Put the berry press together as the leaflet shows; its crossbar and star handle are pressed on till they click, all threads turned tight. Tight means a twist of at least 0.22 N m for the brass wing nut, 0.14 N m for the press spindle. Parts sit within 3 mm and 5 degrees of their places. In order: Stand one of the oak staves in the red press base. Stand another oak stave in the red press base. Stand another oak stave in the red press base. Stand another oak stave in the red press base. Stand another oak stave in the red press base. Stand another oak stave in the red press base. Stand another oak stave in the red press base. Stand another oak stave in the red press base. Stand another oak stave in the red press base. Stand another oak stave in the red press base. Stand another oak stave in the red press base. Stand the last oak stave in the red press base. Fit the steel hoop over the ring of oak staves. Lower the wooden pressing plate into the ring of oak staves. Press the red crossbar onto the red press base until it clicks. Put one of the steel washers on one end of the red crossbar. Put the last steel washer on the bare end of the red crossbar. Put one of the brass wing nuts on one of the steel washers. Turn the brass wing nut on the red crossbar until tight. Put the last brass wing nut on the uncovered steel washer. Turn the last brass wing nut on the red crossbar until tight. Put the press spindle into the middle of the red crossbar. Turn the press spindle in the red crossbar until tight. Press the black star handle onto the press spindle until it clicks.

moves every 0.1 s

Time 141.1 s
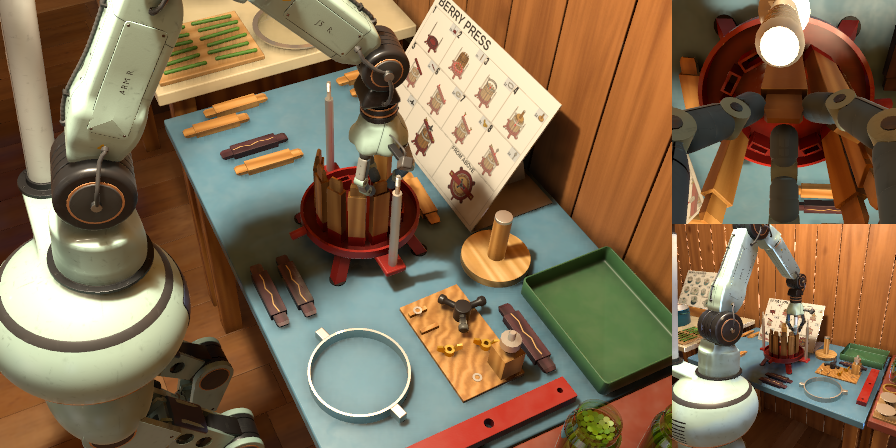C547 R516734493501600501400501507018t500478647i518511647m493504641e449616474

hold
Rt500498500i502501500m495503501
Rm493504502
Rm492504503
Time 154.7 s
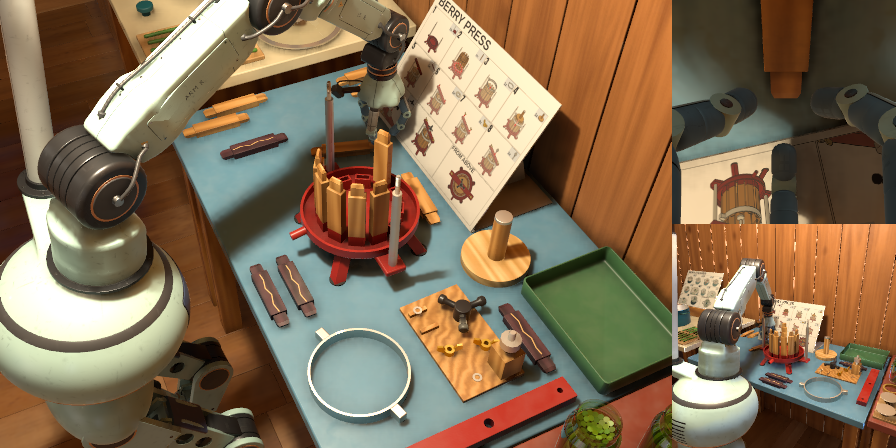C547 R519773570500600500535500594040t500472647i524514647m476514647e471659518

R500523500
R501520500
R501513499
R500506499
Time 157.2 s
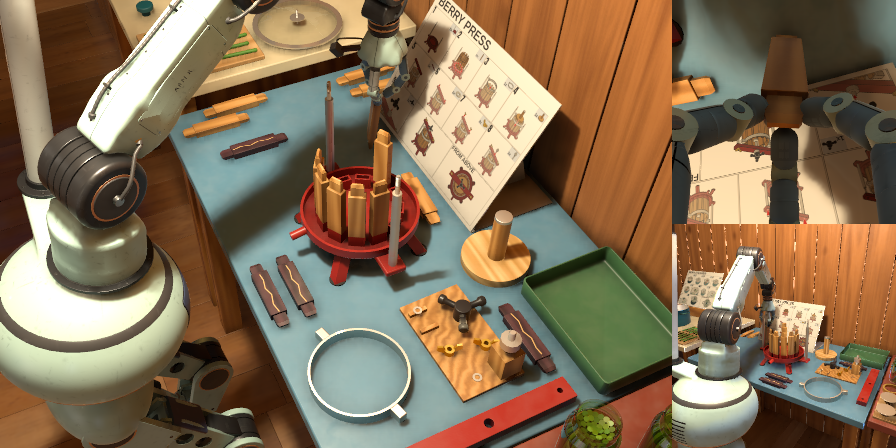C547 R520746570500600500536500593017t500480646i516511646m491505642e465646512

R500491500
hold
hold
R510492492500503501500
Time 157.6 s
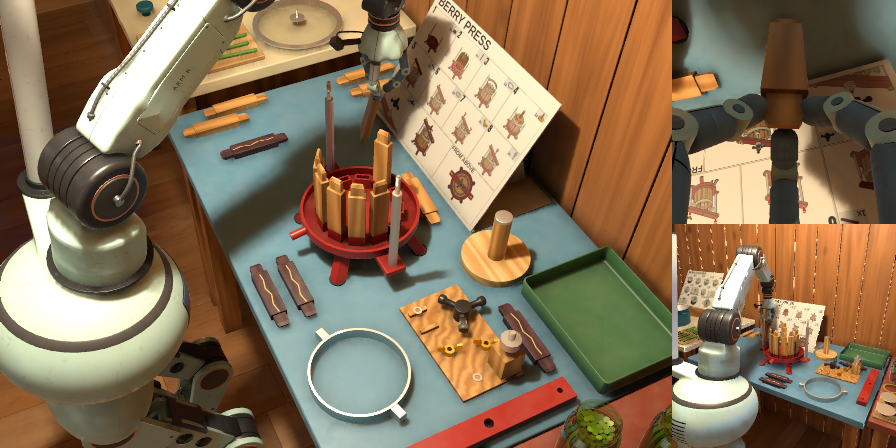C547 R520744570500600500536500593017t500480646i516511646m491505642e465645512

R521484483501506501500
R529483473501508500500t500508496i495490496m501499500
R533486465500510500500
R533488461499512500500
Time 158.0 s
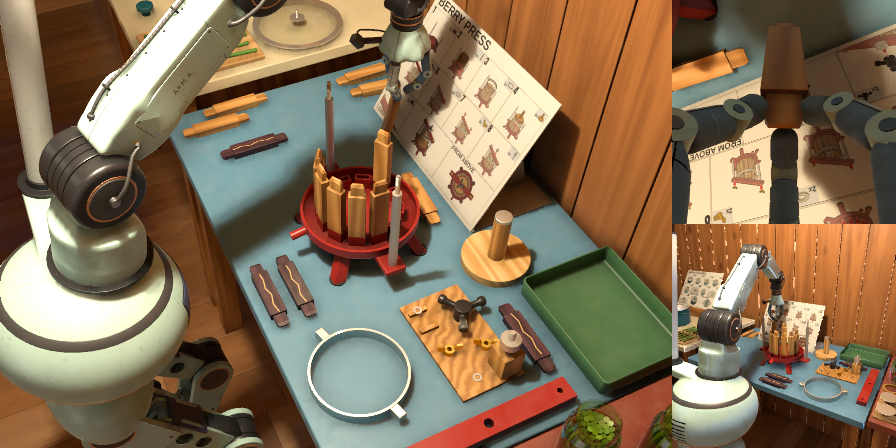C547 R529738561500600501545500589017t500480646i516510646m491505642e469644505

R531488459499513500500
R525487456500513500500
R520487454500513499500
R514486451500514499500
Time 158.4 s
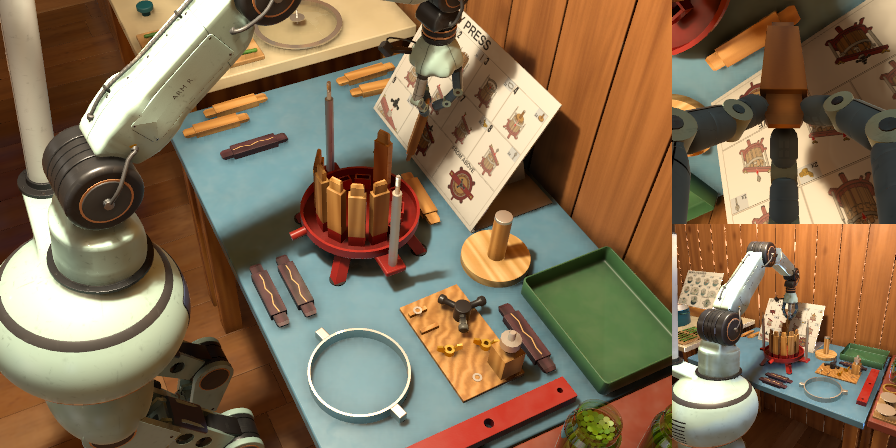C547 R543732540500600501563500577016t500480646i516510646m492505642e472641496

R508486451499514500500
R501487450499514501500
R495489450500513500500
R489491449500513500500
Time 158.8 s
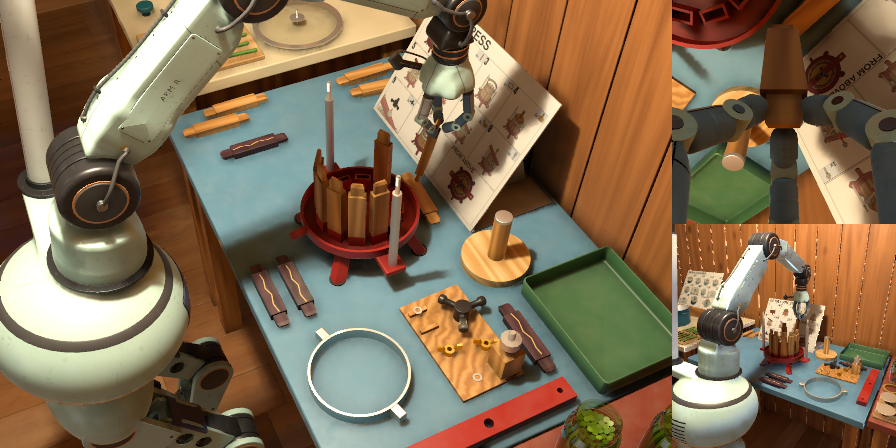C547 R544727518500600501578499562016t500480646i516510646m492505642e469632485

R483494450499512500500
R479495453499512501500
R478497458499511501500
R482504469499508500500
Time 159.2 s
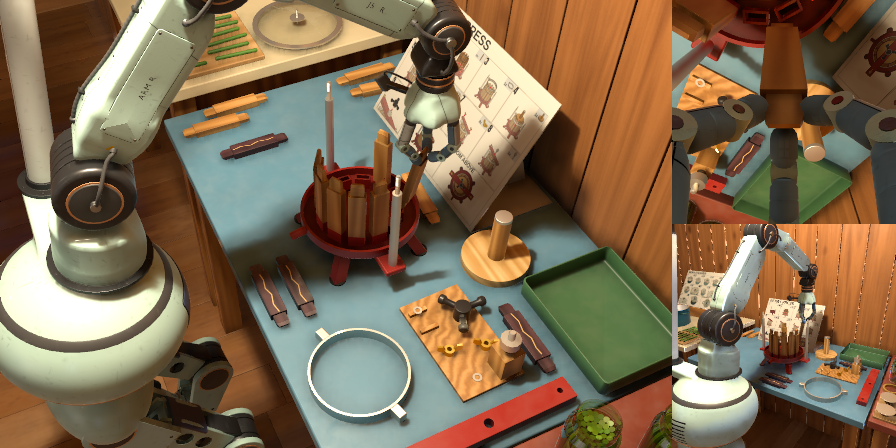C547 R536724497500600501588500547016t500480646i516510646m492505642e460623476

R488509481499505500500
R495507492
R499503498
hold
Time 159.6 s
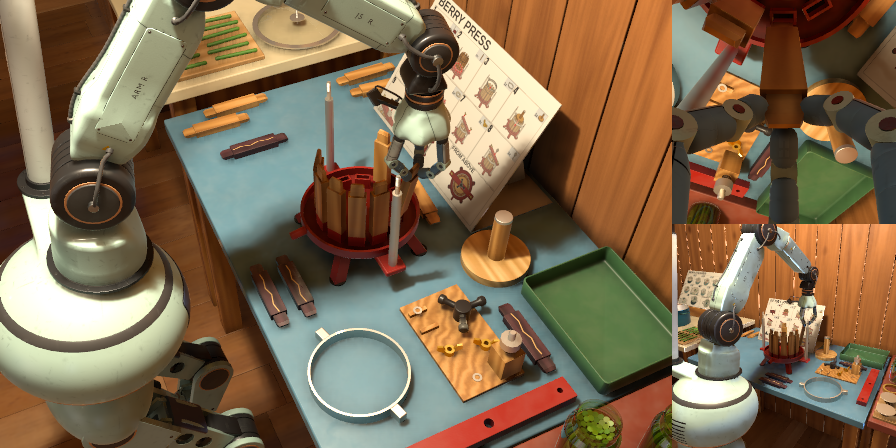C547 R533727491500600500590500543016t500480646i516510646m492505642e458621474

hold
hold
R499501501
R498502502
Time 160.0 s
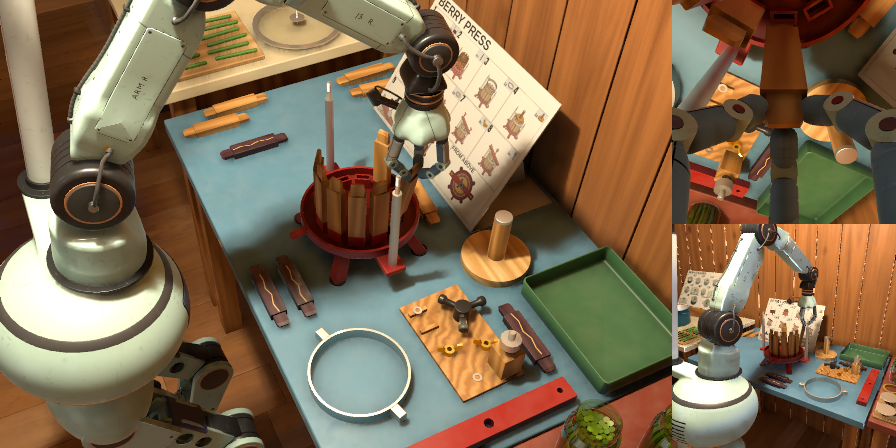C547 R532727492500600500590500543016t500480646i516510646m492505642e458621474

R498502503
R498501502
R499501501
R499500501
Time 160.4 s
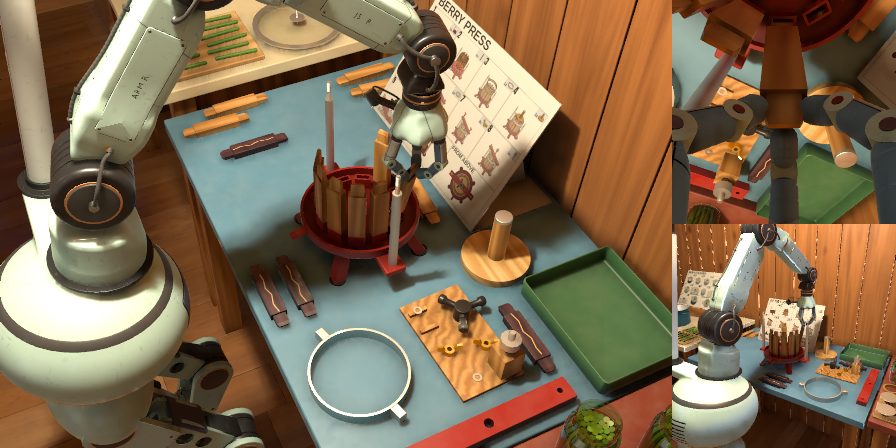C547 R532728492500600500590500543016t500480646i516510646m492505642e458621475

hold
hold
hold
R500501500
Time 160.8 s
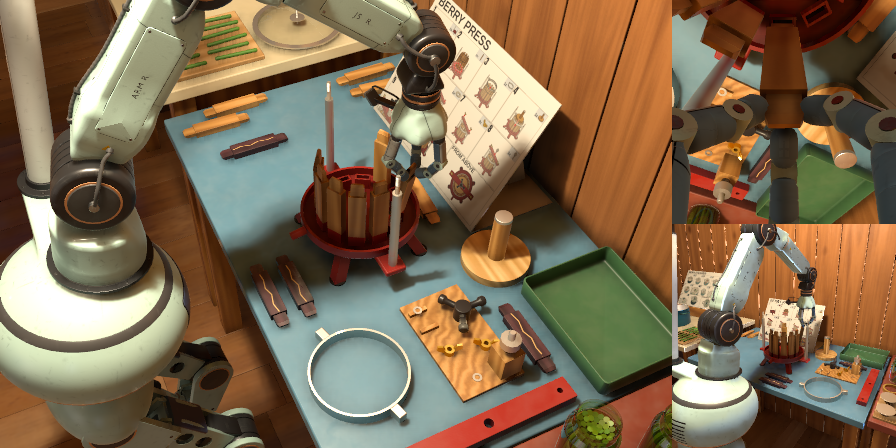C547 R532728493500600500590500543016t500480646i516510646m492505642e458621475

R500502501
R500504501
R500505501
R499505500
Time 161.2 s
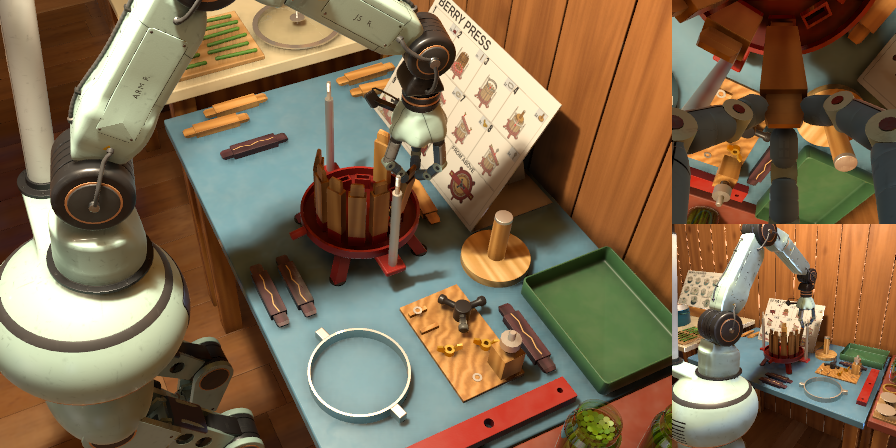C547 R532729493500600500590500543016t500480646i516510646m492505642e459621475

R498505501
R494503504501500500500
R490501506
R492500504
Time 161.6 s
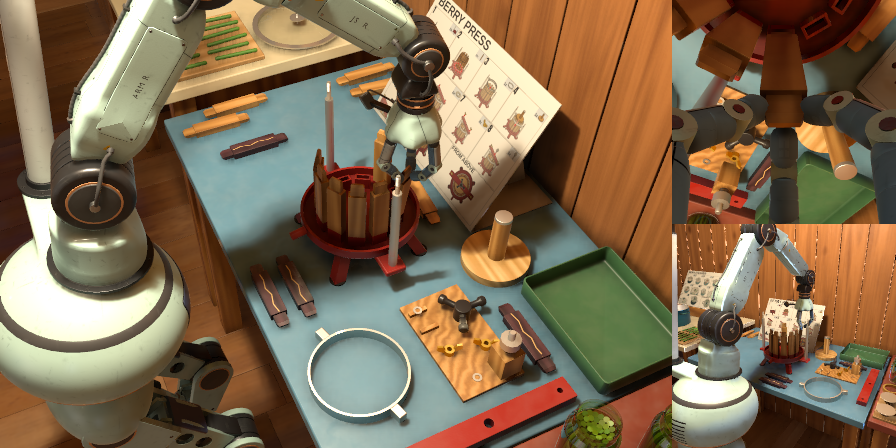C547 R530731494500600501590500543016t500480646i516510646m492505642e457621475

R497499501
hold
hold
R496507502501501500500t500506498i495493497
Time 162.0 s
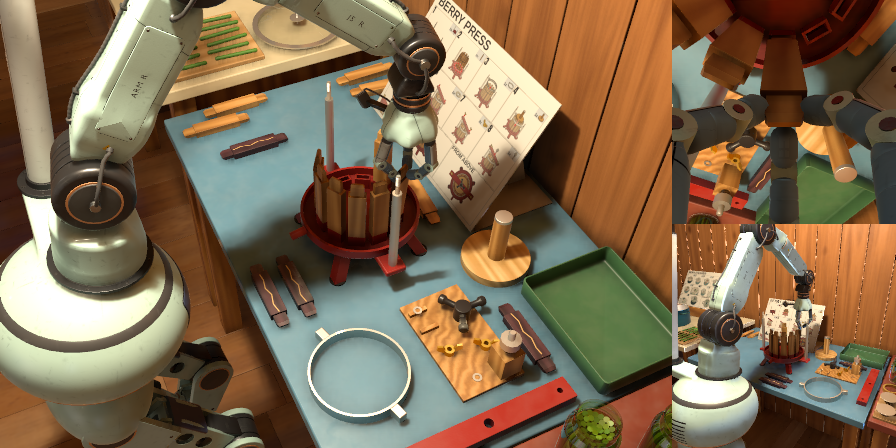C547 R528731495500600501590500543016t500480646i516510646m492505642e457621475

R492513504t500502499i499497499
R494510503t500499500i501500500m499501500
Rt500497500i503501500m497502500
Rt500497500i502501500
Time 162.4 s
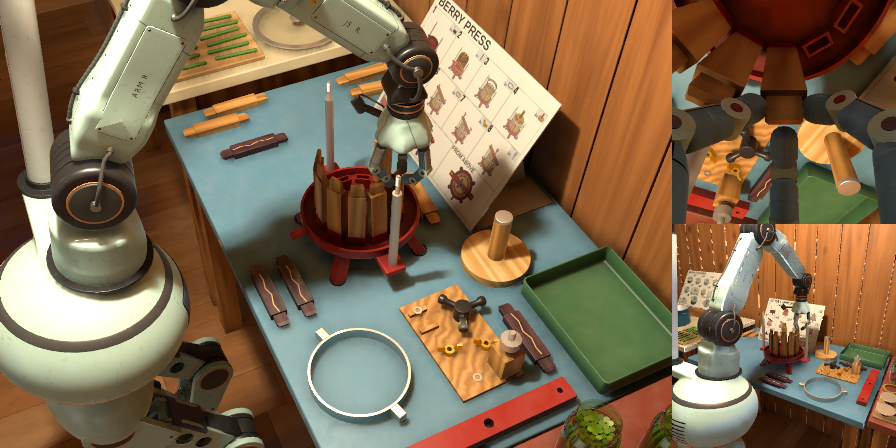C547 R526735496500600501591499542019t500479646i518511646m491505642e457621476

hold
R499500500500500499500
hold
R500500500
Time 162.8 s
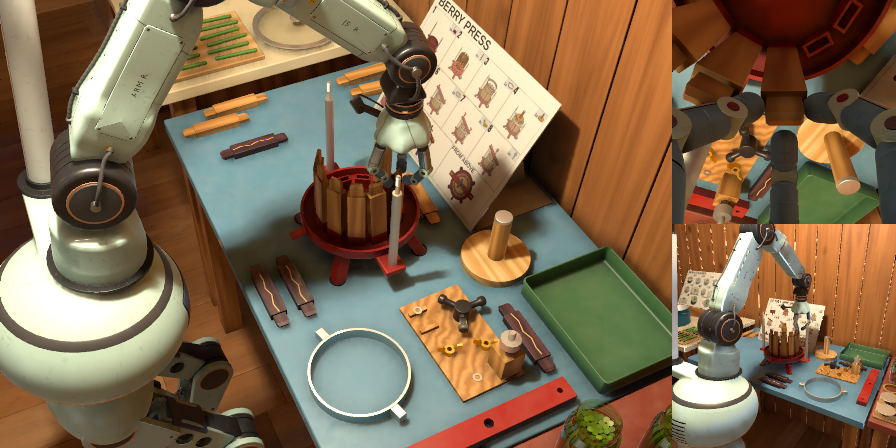C547 R526734496501600501591499542023t500477646i519512646m489506642e457620476

R500497501t500495500i503502500m493504502
R500481501500499500500t500493500i504502500m490505503
R499465505500498500500t500495501m489506504
R493467522501493500500t500499501i503501501
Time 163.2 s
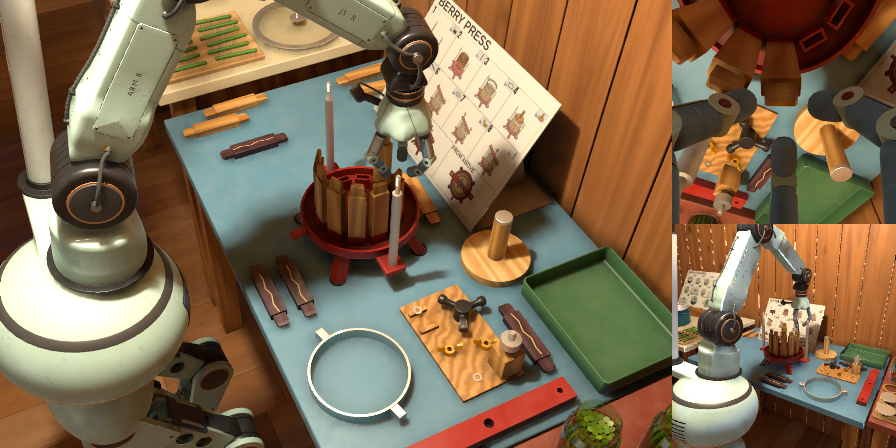C547 R526726497501600501590498544035t500472646i522513646m481511644e453618475

R488478540502486500500m495503502
R485488549502482500500t500501500
R483494551502482500500
R482497552502482500500
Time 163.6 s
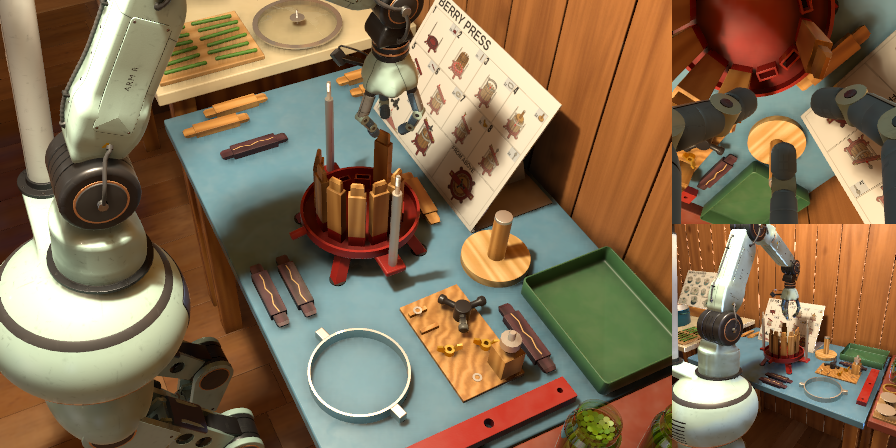C547 R519720517501600504577497564039t500472647i524514647m477513646e449617479

R480497552503481499500
R479497551503481499500
R478497550503481499500
R477499549503481499500
